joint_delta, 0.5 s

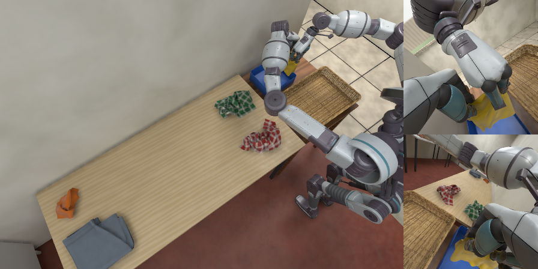R joints 130 40 -93 88 124 -67 -48, 769 -79 243, 0 0 -100, -1 100 0, 0, tips 22 43 154, 31 63 155, 5 64 154. L joints 118 16 -71 64 104 -78 -44, 856 -81 246, 0 0 -100, 0 100 0, 0, tips 22 -43 154, 30 -63 155, 6 -63 154. Torso joints 377. Base. Camera 138 999 1500, 38 -21 -90, -55 -83 -4

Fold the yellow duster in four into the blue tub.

R471489509443499483448500t504539482i497473487m502489494 L493450501409490503456500t504460482i497526488m501510494 B500500500
